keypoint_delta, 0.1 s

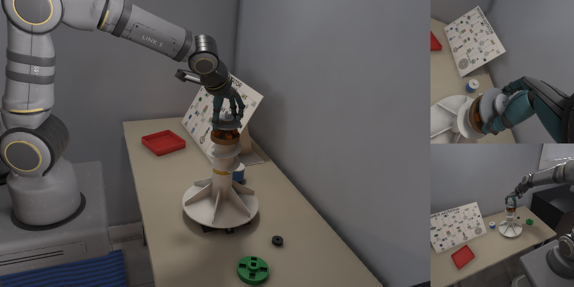R 46 363 808, 1 100 0, 66 0 75, 67, tips 13 0 105, 17 80 107, 3 77 105. Base. Camera 657, 2 47 88, 100 -5 0

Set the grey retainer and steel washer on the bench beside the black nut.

R500469500511500510491500488t500511501i500497501m500492499 B500500500
